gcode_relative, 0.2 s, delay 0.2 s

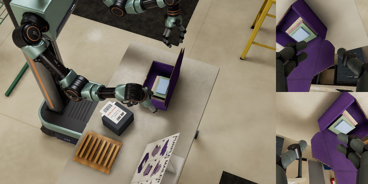R 638 -215 194, 21 42 -88, -69 70 17, 55, tips 0 -37 145, 12 35 146, -12 35 147. L 635 149 195, 21 -40 -89, 68 72 -16, 56, tips 0 37 146, 12 -35 147, -12 -35 147. Base. Camera 921 -1055 1767, -20 47 -86, 94 34 -3

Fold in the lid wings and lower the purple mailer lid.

T1 G91 G1 X-2.3 Y2.5 Z1.9 A-0.1 B-0.1 C0.0 S55.9
T2 G91 G1 X-2.2 Y2.6 Z1.0 A-0.1 B-0.1 C0.0 S55.3
M100 (base) -2.0 1.6 0.1
